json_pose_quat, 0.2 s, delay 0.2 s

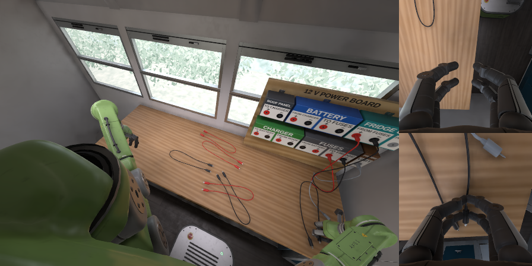R 381 -462 27, 6 0 -100, -5 -100 0, 0, tips 18 -1 146, 18 7 147, -18 12 144, -18 -11 144. L 326 525 223, 0 0 -100, -100 -2 0, 26, tips 18 21 147, 18 -21 147, -18 -21 147, -18 21 147. Base. Camera 104 30 819, 59 26 -76, 40 -92 0
{"right": {"position": [0.381, -0.462, 0.027], "rotation": [0.002, 0.999, -0.024, 0.030], "gripper": 0.000, "thumb": [0.018, -0.001, 0.146], "index": [0.018, 0.007, 0.147], "middle": [-0.018, 0.012, 0.144], "ring": [-0.018, -0.011, 0.144]}, "left": {"position": [0.326, 0.525, 0.223], "rotation": [0.001, -0.715, 0.699, 0.001], "gripper": 0.026, "thumb": [0.018, 0.021, 0.147], "index": [0.018, -0.021, 0.147], "middle": [-0.018, -0.021, 0.147], "ring": [-0.018, 0.021, 0.147]}, "base": [0.000, 0.000, 0.000]}

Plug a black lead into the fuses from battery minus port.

{"right": {"position": [0.389, -0.451, 0.104], "rotation": [-0.006, 0.973, -0.229, 0.025], "thumb": [0.018, 0.038, 0.112], "index": [0.018, -0.045, 0.094], "middle": [-0.018, -0.037, 0.103], "ring": [-0.018, 0.037, 0.102]}, "left": {"position": [0.325, 0.526, 0.223], "rotation": [0.001, -0.715, 0.699, 0.000]}}
